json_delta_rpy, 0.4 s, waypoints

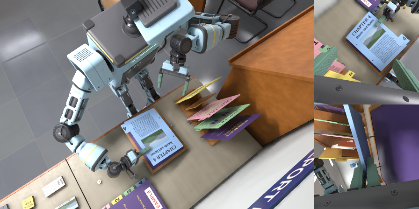R 446 -278 100, 14 95 -26, -3 -26 -97, 5. L 376 -42 379, 30 -51 -81, -91 -41 -8, 110. Base. Camera 672 -401 1195, -32 28 -90, 69 72 -2

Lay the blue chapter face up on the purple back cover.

{"right": {"position": {"x": 0.5, "y": 1.5, "z": -11.5}, "rotation": {"roll": 0.4, "pitch": 0.5, "yaw": 0.0}, "grip": 0.00}, "left": {"position": {"x": -0.2, "y": -0.1, "z": 0.1}}, "base": {"forward": -0.1, "left": -0.1, "turn_left": 0.0}}
